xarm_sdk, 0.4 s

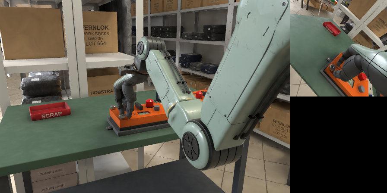R 659 80 78, 0 0 -100, 95 31 0, 8, tips 19 37 149, 21 76 150, 8 52 90, -14 49 80. Base. Camera -110 280 367, 90 -32 -28, -34 -94 0
arm.set_servo_cartesian([658.9, 80.3, 78.4, -179.8, 0.0, 108.1])
arm.set_gripper_position(63)
arm.move_thumb(19.2, 36.6, 148.7)
arm.move_index(20.9, 75.9, 150.3)
arm.move_middle(7.8, 52.4, 89.6)
arm.move_ring(-13.8, 48.7, 80.0)
base.move(0.0, 0.0, 0.0)

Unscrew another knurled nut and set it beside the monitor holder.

arm.set_servo_cartesian([651.5, 78.6, 78.5, -179.9, 0.1, 108.1])
arm.set_gripper_position(61)
arm.move_thumb(19.1, 37.6, 148.6)
arm.move_index(21.0, 76.2, 150.2)
arm.move_middle(7.5, 52.7, 89.0)
arm.move_ring(-13.8, 48.7, 80.1)
